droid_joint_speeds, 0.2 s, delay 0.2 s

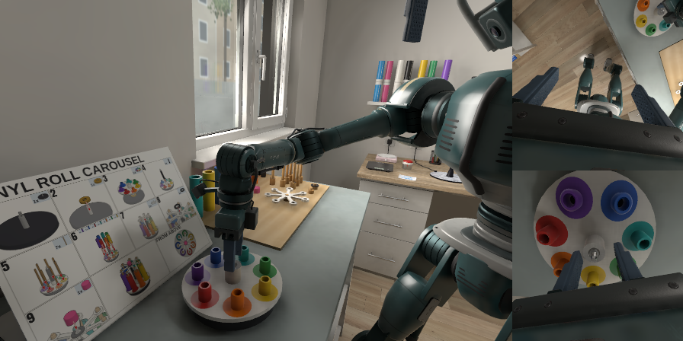R joints 68 18 -65 63 -117 95 -111, 577 -131 89, 1 0 -100, -50 -87 -1, 48. L joints 153 21 -121 80 -34 100 -132, 401 115 502, 0 0 -100, 0 -100 0, 110. Torso joints 428. Base. Camera 699 343 426, -31 -90 -29, -95 32 4

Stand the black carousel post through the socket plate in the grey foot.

[-0.03, 0.63, 0.13, 0.74, 0.08, 0.21, 0.42, 0.57, 0.00, 0.01, 0.00, 0.00, 0.00, 0.00, 0.00, 0.00, 0.000, 0.000, 0.000, 0.00]
